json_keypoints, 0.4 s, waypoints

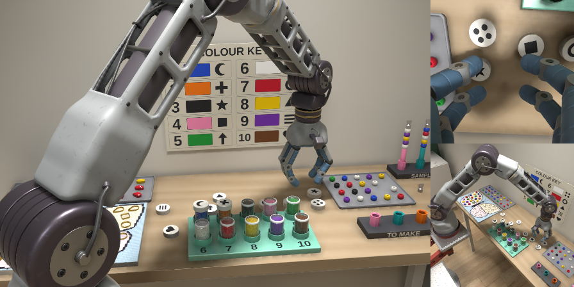R 706 -465 65, 0 -1 -100, -4 100 -1, 37, tips 18 -27 146, 18 26 146, -18 26 146, -18 -26 147. Camera -156 -170 537, 92 -8 -39, -10 -99 -3
{"arm": {"points": [706.2, -464.1, 185.0, 706.9, -493.1, 65.1, 704.5, -436.3, 64.8], "thumb": [18.4, -26.7, 146.2], "index": [18.4, 26.1, 146.5], "middle": [-18.4, 26.3, 146.4], "ring": [-18.4, -26.2, 146.6]}}

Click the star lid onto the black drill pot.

{"arm": {"points": [720.2, -499.6, 162.3, 722.4, -529.3, 42.6, 719.0, -472.6, 42.0], "thumb": [18.4, -26.9, 146.2], "index": [18.4, 26.0, 146.3], "middle": [-18.4, 26.0, 146.8], "ring": [-18.4, -26.1, 146.4]}}
